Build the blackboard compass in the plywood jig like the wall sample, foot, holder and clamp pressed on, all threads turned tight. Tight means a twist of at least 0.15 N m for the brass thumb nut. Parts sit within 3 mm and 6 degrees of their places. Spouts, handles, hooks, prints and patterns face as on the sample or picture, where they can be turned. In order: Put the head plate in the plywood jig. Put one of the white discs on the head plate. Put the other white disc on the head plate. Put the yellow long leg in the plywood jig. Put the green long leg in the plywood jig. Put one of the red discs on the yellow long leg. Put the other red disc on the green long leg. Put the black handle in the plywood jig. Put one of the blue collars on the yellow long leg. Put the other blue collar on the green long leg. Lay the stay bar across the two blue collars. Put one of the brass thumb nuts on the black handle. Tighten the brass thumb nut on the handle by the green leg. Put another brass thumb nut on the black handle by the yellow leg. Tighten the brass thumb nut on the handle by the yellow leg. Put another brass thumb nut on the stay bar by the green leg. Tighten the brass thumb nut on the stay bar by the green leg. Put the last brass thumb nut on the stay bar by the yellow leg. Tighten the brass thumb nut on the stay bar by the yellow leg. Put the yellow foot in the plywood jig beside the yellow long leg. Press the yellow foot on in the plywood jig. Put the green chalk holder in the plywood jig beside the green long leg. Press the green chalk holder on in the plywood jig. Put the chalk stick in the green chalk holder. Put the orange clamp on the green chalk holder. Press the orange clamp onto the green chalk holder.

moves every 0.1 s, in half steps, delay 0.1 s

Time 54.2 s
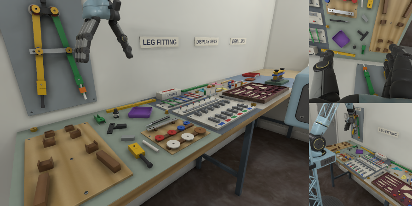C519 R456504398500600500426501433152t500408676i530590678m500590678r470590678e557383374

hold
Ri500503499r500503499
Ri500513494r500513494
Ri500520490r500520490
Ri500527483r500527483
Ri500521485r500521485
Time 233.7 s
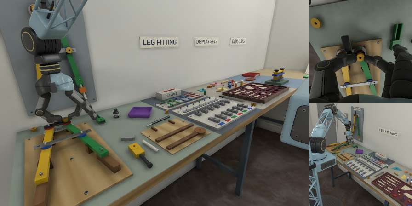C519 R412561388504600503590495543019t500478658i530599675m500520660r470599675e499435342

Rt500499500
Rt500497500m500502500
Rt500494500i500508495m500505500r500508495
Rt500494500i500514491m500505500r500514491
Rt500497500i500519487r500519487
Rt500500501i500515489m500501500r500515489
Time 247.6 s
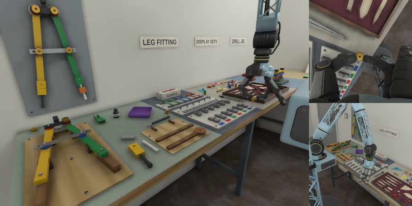C519 R621562439500600500586500448015t500478658i530613667m500516660r470610668e593390394

R412438476499492499500i500496502r500492505e464460417
R396456472499490499500i500497502m500492496r500494503e461470426
R384472470500490500500e457480436
R372482465499490501500t500505497i500495503r500497501
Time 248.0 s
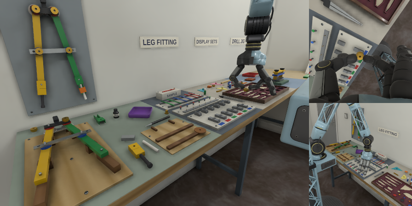C519 R602548434500600500589500454014t500479658i530609670m500517661r470601674e584380373

R365492464499488501500i500497502r500496502
R362496464499488501500
R362500464499488501500i500498501r500496502
R362500464499488501500i500499500
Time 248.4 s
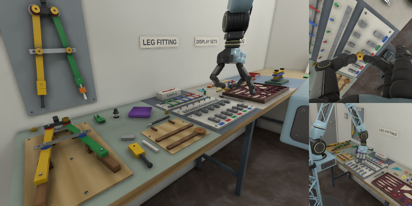C519 R578547427500600500591500460014t500479658i530606672m500517660r470597675e576379366

R362500464501486501500
R364500462501486501500i500498501
R362500461500488503500i500496502
R361500462499488501500
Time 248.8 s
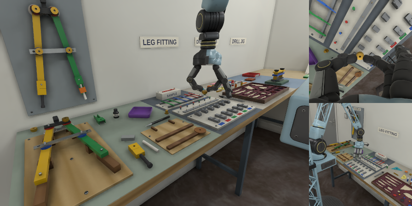C519 R546547419501600500595499469014t500479658i530603673m500517660r470595676e561381356

R362500464499488501500i500496502
R362500464499488501500
R362500464500488503500i500497501
R362500464500488503500e449524478
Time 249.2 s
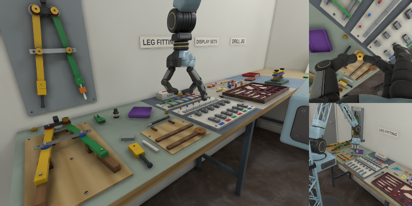C519 R518547411501600500597499477014t500479658i530599675m500517660r470595676e549386350

R362500461500488503500i500497501e449526481
R362500464499488501500e446530481
R362500464499488501500
R362500464501488501500
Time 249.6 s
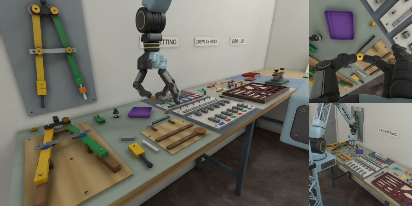C519 R493547404501600500599499485014t500479658i530596676m500517660r470595676e541390346

R364500462501488501500
R364500462500488503500
R364500465500488503500
R364500465500488503500
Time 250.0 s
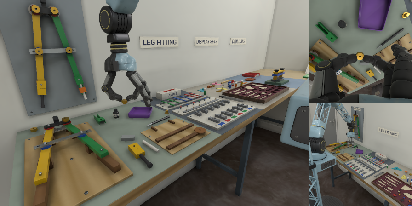C519 R464547397501600500600499493014t500479658i530596676m500517660r470595676e528399341

R364500462500488503500
R364500462500486503500
R364500462500488503500
R368500461500488503500
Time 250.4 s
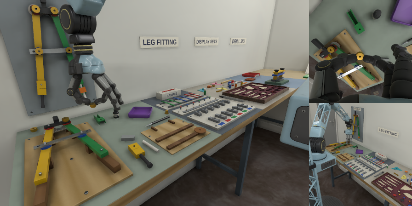C519 R436547389501600500600499502014t500479658i530596676m500517660r470595676e515411338

R381502465500490503500
R395502470500490503500
R415506478500492503500
R433512485499494501500
